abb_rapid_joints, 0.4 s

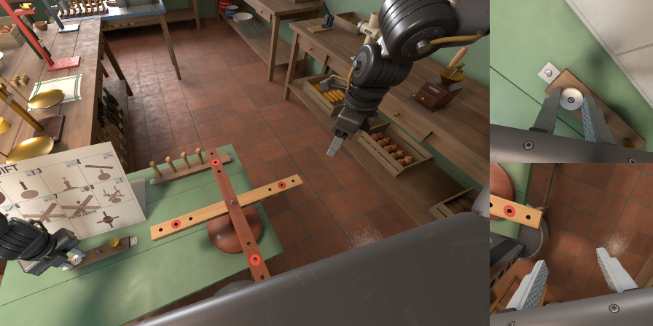R joints 131 54 -126 132 -74 16 125, 399 -357 312, 0 0 -100, 61 -79 0, 65. L joints 83 61 -124 104 -52 -13 -13, 402 446 29, 0 0 -100, 59 -81 0, 29. Torso joints 817. Base. Camera 121 -21 705, 58 -17 -80, -28 -96 0
T_ROB_R: MoveAbsJ [130.6,53.8,-125.5,131.6,-73.7,16.2,125.3], vmax, fine, tool0;
T_ROB_R: g_MoveTo 65.5;
T_ROB_L: MoveAbsJ [83.2,60.6,-124.0,104.5,-51.7,-12.6,-13.4], vmax, fine, tool0;
T_ROB_L: g_MoveTo 29.2;
Set_torso [817.2];
Set_base [0.0,0.0,0.0];

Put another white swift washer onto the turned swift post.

T_ROB_L: MoveAbsJ [86.0,61.8,-123.2,107.3,-55.1,-12.2,-11.6], vmax, fine, tool0;
T_ROB_L: g_MoveTo 23.4;
